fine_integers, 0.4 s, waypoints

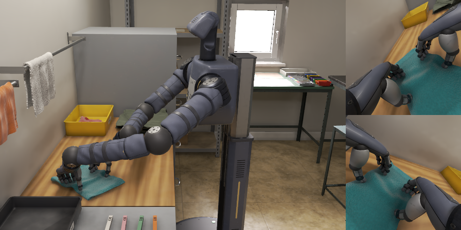R 532 139 22, 16 10 -98, 84 -53 8, 56, tips 16 12 125, 21 82 126, 4 84 125, -13 84 122, -27 85 109. L 619 221 21, -11 -16 -98, -50 86 -8, 55, tips 16 -13 124, 21 -83 125, 4 -84 125, -12 -85 122, -27 -85 109. Base. Camera 408 1449 731, -13 -93 -33, -99 14 1
53240,13932,2165,-27216,-15143,-3045,5582,1576,1232,12453,2075,8213,12561,418,8415,12539,-1270,8381,12153,-2744,8497,10936,61851,22081,2120,7717,-28911,1849,5499,1580,-1338,12432,2106,-8256,12514,398,-8420,12482,-1248,-8485,12163,-2749,-8467,10905,0,0,0

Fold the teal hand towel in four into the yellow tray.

53247,13989,1800,-27246,-15175,-3006,5656,1498,1432,12445,2072,8018,12559,421,8416,12540,-1267,7750,12180,-2740,8000,10936,61751,22291,1485,7703,-28884,1866,5611,1484,-1412,12416,2106,-8007,12514,398,-8298,12482,-1245,-7865,12130,-2749,-8023,10903,-4,0,3
